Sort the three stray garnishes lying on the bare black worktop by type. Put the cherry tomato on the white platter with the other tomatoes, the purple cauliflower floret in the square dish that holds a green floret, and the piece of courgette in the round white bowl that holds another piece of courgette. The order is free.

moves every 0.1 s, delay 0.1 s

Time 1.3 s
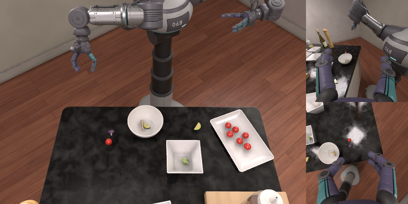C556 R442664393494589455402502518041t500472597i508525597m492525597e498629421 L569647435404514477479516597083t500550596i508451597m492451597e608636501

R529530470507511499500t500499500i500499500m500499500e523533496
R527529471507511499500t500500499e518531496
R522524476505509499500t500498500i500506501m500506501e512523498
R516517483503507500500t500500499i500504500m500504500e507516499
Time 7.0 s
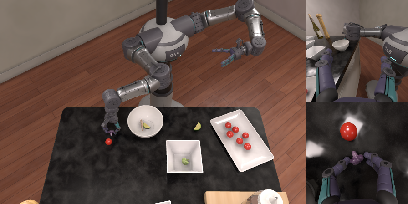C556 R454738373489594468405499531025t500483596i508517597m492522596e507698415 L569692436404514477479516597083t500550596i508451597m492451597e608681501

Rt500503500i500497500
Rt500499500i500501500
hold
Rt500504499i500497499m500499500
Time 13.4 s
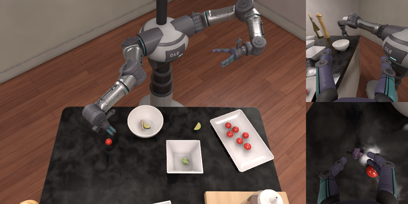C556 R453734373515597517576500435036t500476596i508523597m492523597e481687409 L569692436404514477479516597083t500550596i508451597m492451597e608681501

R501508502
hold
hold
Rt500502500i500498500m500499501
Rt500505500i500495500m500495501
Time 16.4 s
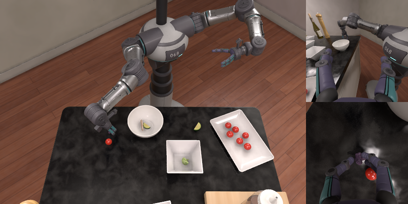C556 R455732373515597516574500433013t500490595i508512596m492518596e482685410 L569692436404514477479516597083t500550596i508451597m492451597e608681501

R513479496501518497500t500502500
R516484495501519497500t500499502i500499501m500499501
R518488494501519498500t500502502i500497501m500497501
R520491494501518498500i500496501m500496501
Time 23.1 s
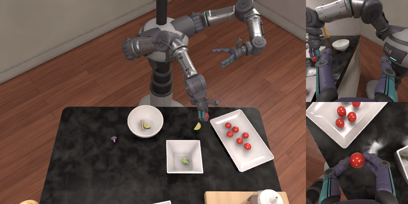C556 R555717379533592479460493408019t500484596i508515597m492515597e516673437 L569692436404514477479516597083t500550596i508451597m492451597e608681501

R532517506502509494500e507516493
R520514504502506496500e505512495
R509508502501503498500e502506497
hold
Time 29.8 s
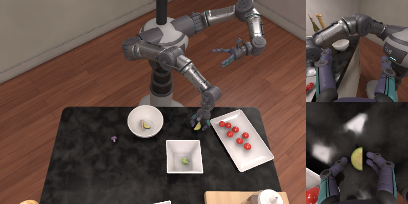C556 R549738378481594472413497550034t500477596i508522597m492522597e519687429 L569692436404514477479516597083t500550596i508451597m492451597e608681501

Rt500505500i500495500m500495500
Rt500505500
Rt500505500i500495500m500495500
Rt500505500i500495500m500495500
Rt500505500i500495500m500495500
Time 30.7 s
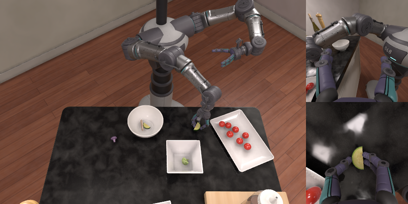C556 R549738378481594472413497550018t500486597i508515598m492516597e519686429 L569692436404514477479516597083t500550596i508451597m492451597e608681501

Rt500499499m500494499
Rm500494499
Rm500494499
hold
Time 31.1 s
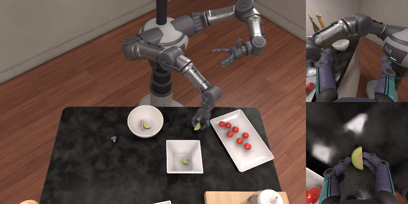C556 R549738378481594472413497550019t500484596i508515597m492514597e519687429 L569692436404514477479516597083t500550596i508451597m492451597e608681501

Ri500497499m500498500
Rt500506498i500494498m500495498
R500499500t500508498i500493498m500494498
R496493500i500494498
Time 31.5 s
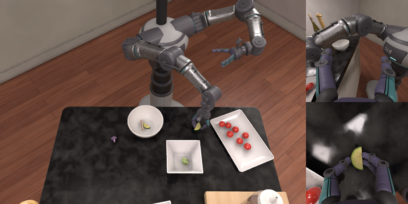C556 R549738378481594472413497550017t500485596i508513597m492513597e519687429 L569692436404514477479516597083t500550596i508451597m492451597e608681501

R491484501500499500500t500506498i500495499m500496499
R481475503500495500500t500504499i500496499m500497499
R472469504500489499500
R467470505501485499500
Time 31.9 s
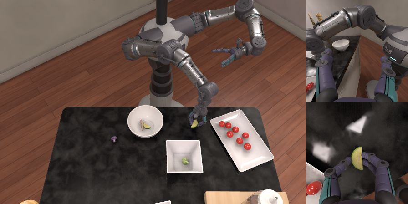C556 R543730379482594471411497545016t500485596i508513597m492513597e516679431 L570692435404514477479516597083t500550596i508451597m492451597e608681501

R463473505501482500500
R460479506501481500500
R458484506501481499500e457470507
R457488506502481499500e453476505
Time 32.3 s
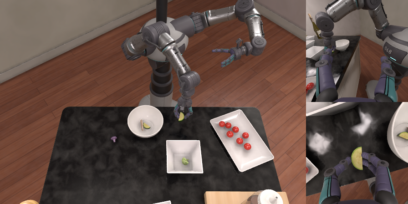C556 R527720381491595469402498520017t500485596i508513597m492513597e503662437 L569692436404514477479516597083t500550596i508451597m492451597e608681501

R455491506502481500500e453482505
R455494507501481500500e452486506
R456497507501482500500
R464499505501485500500
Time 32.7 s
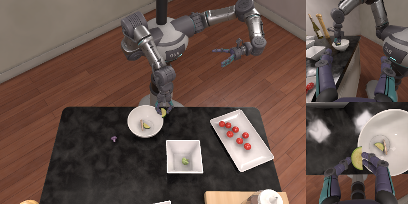C556 R508716384501595469400499492017t500485596i508513597m492513597e483653440 L569692436404514477479516597083t500550596i508451597m492451597e608681501

R473499504501488500500
R478500504501490500500e495496511
R478501504501491500500e523492520
R478500502500491500500e526494518
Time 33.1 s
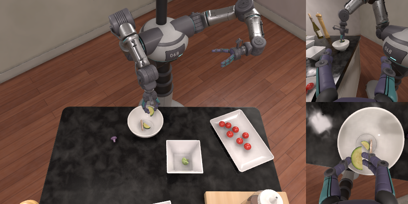C556 R497717386507596472403499474017t500485596i508513597m492513597e472652443 L569692435404514477479516597083t500550596i508451597m492451597e608681501

R480500501500491499500e514497509
R487501501500494499500e505499504
hold
hold
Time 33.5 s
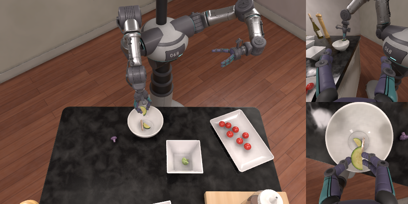C556 R490717387511596472406500465017t500485596i508513597m492513596e479650448 L569692435404514477479516597083t500550596i508451597m492451597e608681501

hold
R503506495
R507512490499500500500
R511520485497500499500
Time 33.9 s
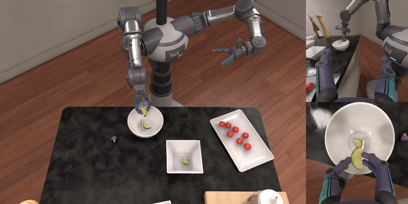C556 R491719386510596472406500465017t500485596i508513597m492513596e479650447 L569692436404514477479516597083t500550596i508451597m492451597e608681501

R513526483497500499500
R509527487497500499500
R505524494
R502518498
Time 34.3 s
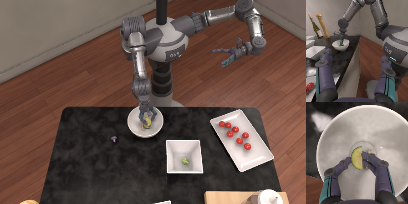C556 R495729380511594468406500465017t500485596i508513597m492513596e482655438 L569692435404514477479516597083t500550596i508451597m492451597e608681501

R501512500
R500506500
hold
hold
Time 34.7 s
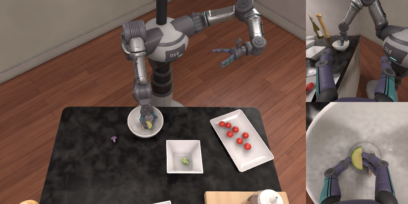C556 R495734379512594468406500465017t500485596i508513597m492513596e483657434 L569692436404514477479516597083t500550596i508451597m492451597e608681501

hold
R500500501t500503499i500498500m500499500
Rt500501500i500499500m500499500
Rt500499500i500501500m500501500
hold
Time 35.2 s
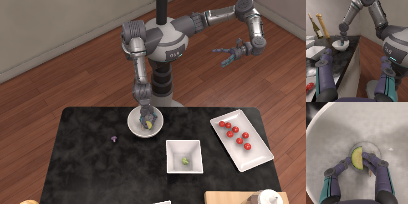C556 R495734379512594468406500465018t500485596i508514597m492514597e483657434 L569692436404514477479516597083t500550596i508451597m492451597e608681501

Rt500499500i500501500m500501500
Rt500498500i500502500m500502500
Rt500497500i500503500m500503500
Ri500504500m500503500
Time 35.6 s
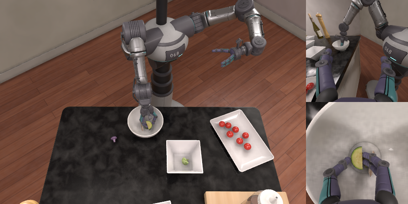C556 R495734379512594468406500465021t500483596i508515597m492515597e483657434 L569692436404514477479516597083t500550596i508451597m492451597e608681501

Rt500499500
Ri500501500
R498495499m500501500
R495488498
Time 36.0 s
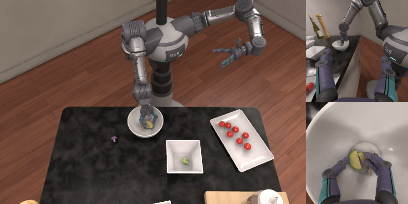C556 R495733379512594468406500465025t500481596i508518597m492517597e483657434 L569692436404514477479516597083t500550596i508451597m492451597e608681501

R490481497500497500500
R484478495499491501500
R481479494499486501500
R482482494498484501500
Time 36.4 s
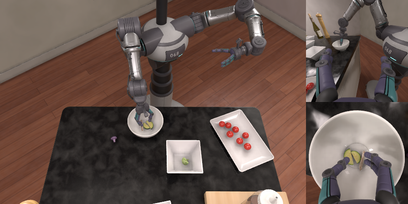C556 R490726378514594468410499457026t500481596i508518597m492518597e478655437 L569692436404514477479516597083t500550596i508451597m492451597e608681501

R483484494498483502500
R482485494499482502500
R481487494499482502500
R481489494498482502500
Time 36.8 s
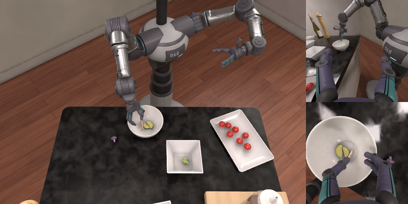C556 R483719375519594471424496435026t500481596i508518597m492518597e468655437 L569692436404514477479516597083t500550596i508451597m492451597e608681501

R480491493498482502500
R479492493498482501500
R479495493499482501500
R479498493499482502500
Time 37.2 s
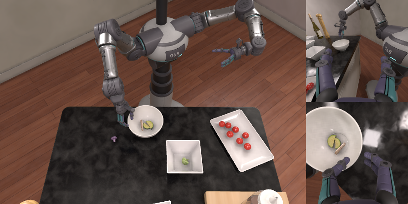C556 R474715372525593474444492418026t500481596i508518597m492518597e458658436 L569692436404514477479516597083t500550596i508451597m492451597e608681501

R478502493498482502500
R478504493498482502500
R479507493498482502500
R481510493499482502500
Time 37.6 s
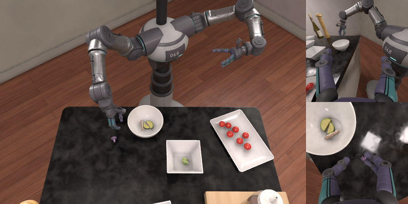C556 R465716370528594479468489406026t500481596i508518597m492518597e450664433 L569692436404514477479516597083t500550596i508451597m492451597e608681501

R482511493499482502500
R483513494498482502500
R484514494498483502500
R486514495499485501500
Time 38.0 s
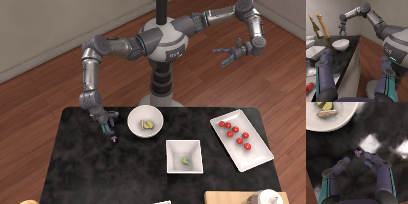C556 R457722367530594485495486401026t500481596i508518597m492518597e445671429 L569692436404514477479516597083t500550596i508451597m492451597e608681501

R490510497499489501500
hold
hold
R500500500500500500500
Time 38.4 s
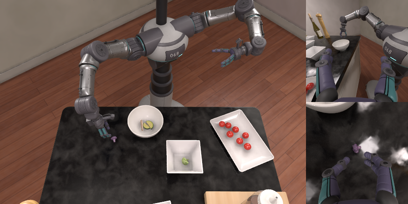C556 R453725366531594488508485401026t500481596i508518597m492518597e443676426 L569692436404514477479516597083t500550596i508451597m492451597e608681501

R500500500
hold
R502503500t500497500i500503500m500503500
R504509499t500495500i500505500m500505500
R505514498m500505500
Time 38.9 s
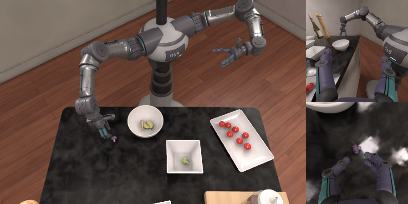C556 R454726366531594488508485401028t500480596i508519597m492519597e443676426 L569692436404514477479516597083t500550596i508451597m492451597e608681501

R506517498
R506518498
R505517498
R505515499
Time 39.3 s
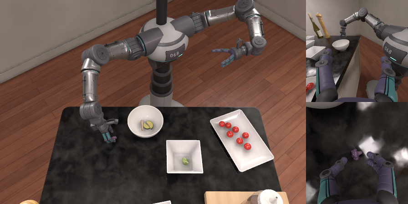C556 R456733365531594488508485401035t500476596i508523597m492523597e443678424 L569692436404514477479516597083t500550596i508451597m492451597e608681501

R504512499
R503508499
hold
hold
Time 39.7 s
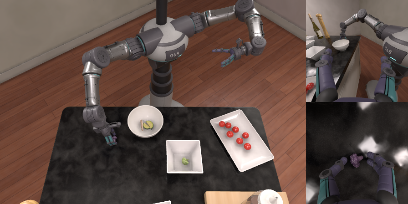C556 R458738364531594488508485401035t500476596i508523597m492523597e444680422 L569692436404514477479516597083t500550596i508451597m492451597e608681501

R500501500
hold
Rt500503500i500496500m500496500
Rt500505500i500494500m500495500
R500502500m500495500
Rt500505500i500494499m500495500
Rt500505500i500494499m500495500
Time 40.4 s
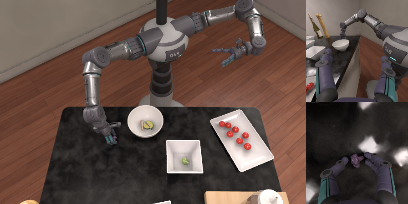C556 R458738365531594488508485401028t500479596i508518597m492519597e444680422 L569692436404514477479516597083t500550596i508451597m492451597e608681501

Rt500505500i500494500m500495500
Rt500505500i500495500m500495500
Rt500505500i500495500m500495500
R500501499t500505500i500495500m500495500
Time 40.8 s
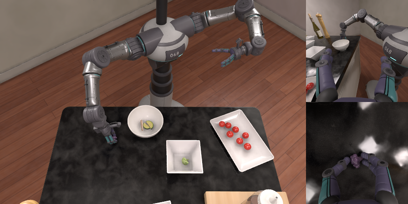C556 R458738364531594488508485401019t500482596i508512597m492513597e444680422 L569692436404514477479516597083t500550596i508451597m492451597e608681501

Rt500505500i500495500
Rt500500499i500495500m500500499
Rt500501499i500498499m500498499
Rt500506498i500497498m500494498
Rt500510498i500496498m500493498
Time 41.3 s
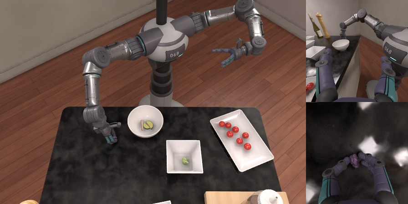C556 R458738364531594488508485401016t500482596i508508597m492512597e444680422 L569692436404514477479516597083t500550596i508451597m492451597e608681501

hold
Rt500508498
hold
hold
R501493500e498500501
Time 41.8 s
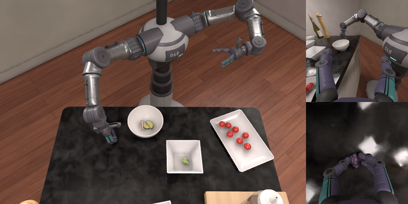C556 R458738364531594488508485401014t500484596i508507596m492511597e444680422 L569692436404514477479516597083t500550596i508451597m492451597e608681501

R503483499
R507472498501504499500t500505499
R511466498502509498500t500503499i500497499m500496499
R517468497502514497500t500503499i500497499
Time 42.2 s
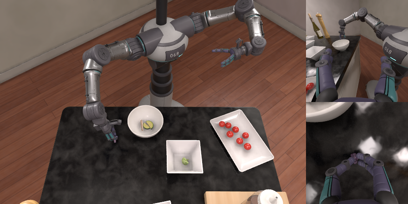C556 R460730364531594488504486401003t500490594i508504595m492506595e445678423 L569692436404514477479516597083t500550596i508451597m492451597e608681501

R522474496502516496500t500499502i500500502m500501502
R526482495502517496500t500501502i500499502m500499502
R523489495502514497500t500501502i500499502m500498502
R513495497501508498500t500504500i500498500m500496500
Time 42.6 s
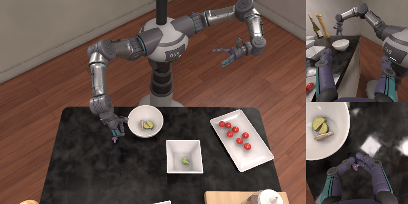C556 R470720362533593483480489403002t500491596i508503597m492505597e451672424 L569692436404514477479516597083t500550596i508451597m492451597e608681501

Rt500504500
R499500500500500500500t500505500
Rt500503500
Rt500504498i500496498m500496498
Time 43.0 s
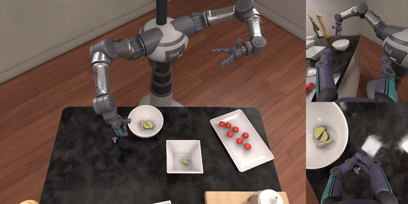C556 R472719361533593482476490404000t500495596i508502597m492502597e453671423 L569692436404514477479516597083t500550596i508451597m492451597e608681501

R499500501
R495503502501500502500t500496499i500504500m500504500
R490505502502499503500t500485501i500516501m500516501
R488506502502499504500t500480501i500523501m500522501
R488507503502499504500i500519500m500519500
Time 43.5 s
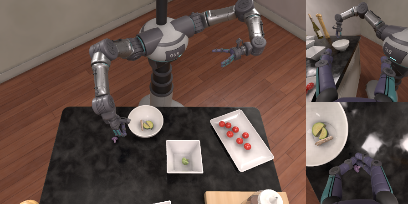C556 R469720361531594484476491403002t500492595i508505597m492505596e453671423 L569692436404514477479516597083t500550596i508451597m492451597e608681501

R489507503503499503500t500490500
R489507503503499503500
R489507502502499504500
R490507502502499504500
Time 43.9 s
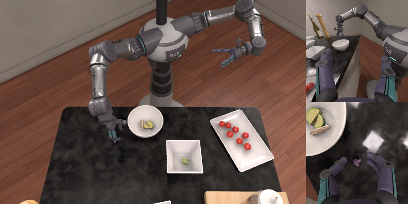C556 R465723363526596488478494403036t500476596i508523597m492523597e452672423 L569692435404514477479516597083t500550596i508451597m492451597e608681501

R491509502502499504500
R492510502502499503500
R493511502502499503500
R494512501502499504500
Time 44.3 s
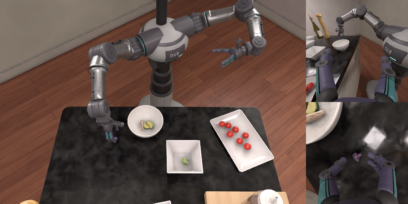C556 R461727364521597491480496402037t500475596i508524597m492524597e452674422 L569692435404514477479516597083t500550596i508451597m492451597e608681501

R496513501502499504500
R498512501502499503500
R500513500502499502500
R501513500
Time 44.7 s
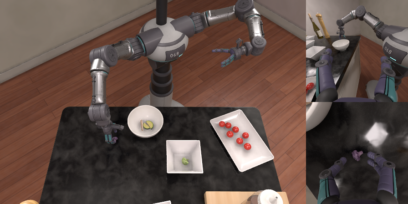C556 R459733364516599495482498402037t500475596i508524597m492524597e452675420 L569692436404514477479516597083t500550596i508451597m492451597e608681501

R501513500
R501511500
hold
R501501500
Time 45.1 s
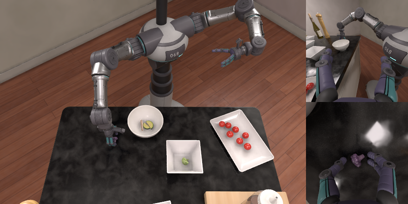C556 R459738364515599496482498402037t500475596i508524597m492524597e453677418 L569692436404514477479516597083t500550596i508451597m492451597e608681501

hold
hold
R500501500500495500500t500503500i500498500m500498501
R500501499500490500500t500505500i500495500m500495500
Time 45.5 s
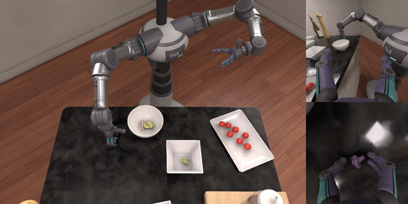C556 R459738364515599496483498401037t500475596i508524597m492524596e453678418 L569692436404514477479516597083t500550596i508451597m492451597e608681501

R500501499500492500500t500505500
Rt500506500i500495500m500495500
Rt500506500i500495500
Ri500495500m500495501
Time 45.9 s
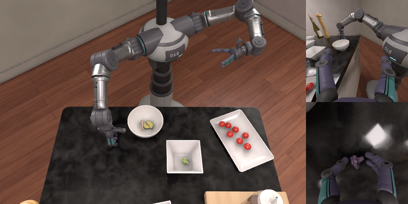C556 R459738364516599497492498400029t500480596i508519597m492521596e453678418 L569692436404514477479516597083t500550596i508451597m492451597e608681501

Rt500506499i500495500m500495500
Rt500506499i500495500
Rt500506500i500495500m500495500
Rt500505500i500495500m500495500
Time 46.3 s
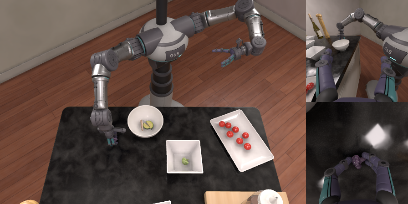C556 R459738363516599497492498400019t500486596i508513597m492519597e453678418 L569692436404514477479516597083t500550596i508451597m492451597e608681501

R500501501t500499500i500497500
R500500501t500499500i500500499
R500499501t500503499i500497499m500498500
Rt500509497i500495498m500497499
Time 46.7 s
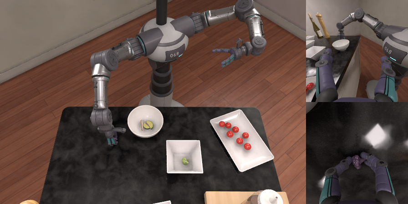C556 R459738364516599497492498400017t500486596i508512597m492518597e453678418 L569692436404514477479516597083t500550596i508451597m492451597e608681501

Rm500499499
Rt500506498i500496499m500498499
Rt500504499m500497499
Rm500496499
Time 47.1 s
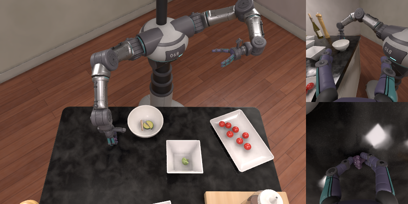C556 R459738364516599497492498400015t500489596i508511597m492519597e453678418 L569692436404514477479516597083t500550596i508451597m492451597e608681501

hold
hold
R500499500
R500498500
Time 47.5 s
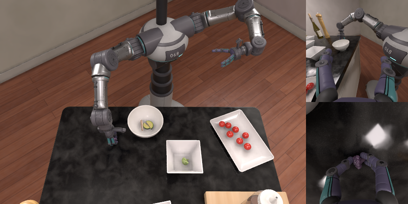C556 R459738364516599497492498400015t500488596i508511597m492518596e453678418 L569692436404514477479516597083t500550596i508451597m492451597e608681501

R500497500t500505498
R500496500i500495499
R500495500
R500495500
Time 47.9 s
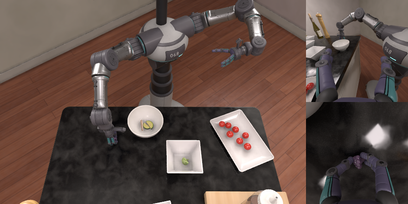C556 R459737364516599497492498400014t500489596i508511597m492518596e453678418 L569692436404514477479516597083t500550596i508451597m492451597e608681501

hold
hold
Ri500495498
hold
R500498500
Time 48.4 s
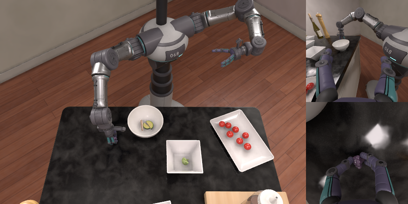C556 R459736364516599497492498400014t500489596i508511597m492518596e453678418 L569692436404514477479516597083t500550596i508451597m492451597e608681501

R503492500t500506498
R508485499500501500500
R516478497500505499500
R522473496501509497500
